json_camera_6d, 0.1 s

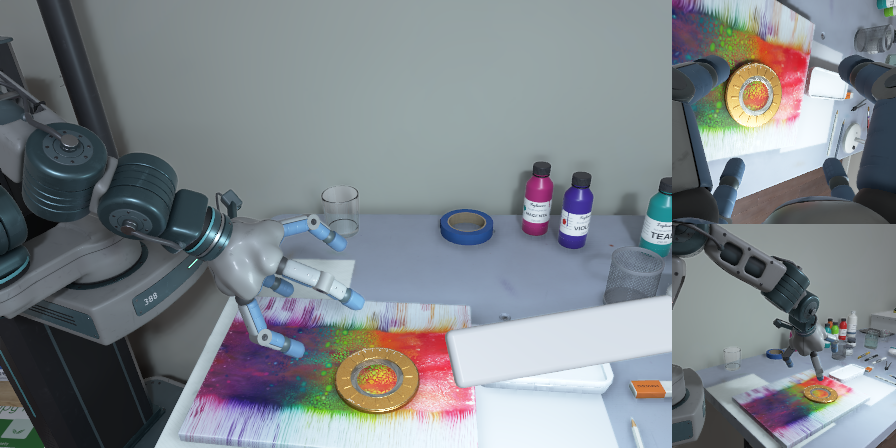R -28 92 724, 69 46 55, 62 0 -78, 130, tips 0 -74 157, 75 0 158, 0 75 158, -75 0 158. Camera 634, -8 -86 -51
{"arm": {"position": [-0.028, 0.092, 0.724], "rotation": [0.363, -0.887, 0.287, 0.624, 0.003, -0.781], "gripper": 0.130, "thumb": [0.000, -0.074, 0.157], "index": [0.075, 0.000, 0.158], "middle": [0.000, 0.075, 0.158], "ring": [-0.075, 0.000, 0.158]}}

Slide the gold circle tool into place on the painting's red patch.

{"arm": {"position": [-0.011, 0.124, 0.728], "rotation": [0.300, -0.856, 0.421, 0.710, -0.094, -0.698], "gripper": 0.130, "thumb": [0.000, -0.075, 0.157], "index": [0.075, 0.000, 0.158], "middle": [0.000, 0.075, 0.158], "ring": [-0.075, 0.000, 0.158]}}
